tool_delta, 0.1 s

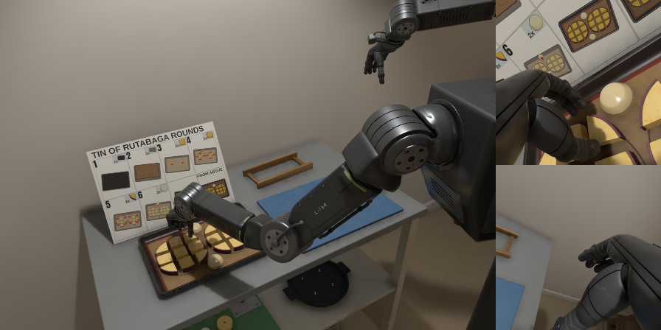R 359 352 1071, 0 100 0, -14 0 99, 81, tips 13 -10 103, 18 89 104, 3 90 105, -11 90 102, -24 88 86. L -232 733 855, 0 100 0, 64 0 -77, 38, tips 12 -14 105, 20 -65 106, 5 -65 106, -8 -33 56, -18 -33 50. Base. Camera 781, -3 51 86, 100 6 0

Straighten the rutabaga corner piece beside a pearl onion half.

R500500500500500500500 L500500515500500500499t500500500i500500500m500500500r500500500l499500499 B500500500
